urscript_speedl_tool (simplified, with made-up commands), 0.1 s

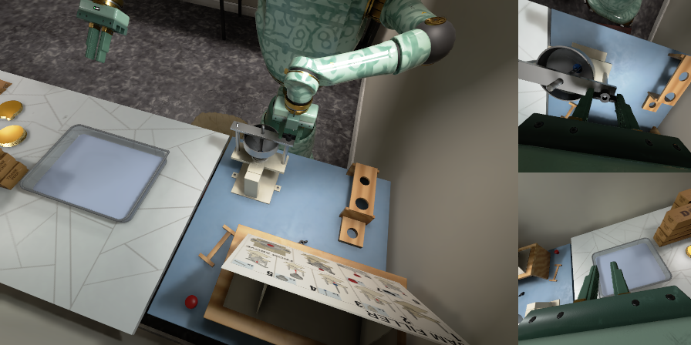R -403 441 613, -29 65 -71, -92 1 38, 22. L 119 596 494, -1 100 -1, 97 1 -26, 39. Base. Camera 875, 4 85 52, 100 -5 0

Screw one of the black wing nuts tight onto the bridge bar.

right: speedl(in_tool([0.000, 0.000, 0.000, 0.00, 0.00, 0.00]), a=5)
right: rq_move(204)
left: speedl(in_tool([0.000, 0.000, 0.000, 0.01, 0.01, 2.07]), a=5)
left: rq_move(188)
set_base([0.000, 0.000, 0.00])
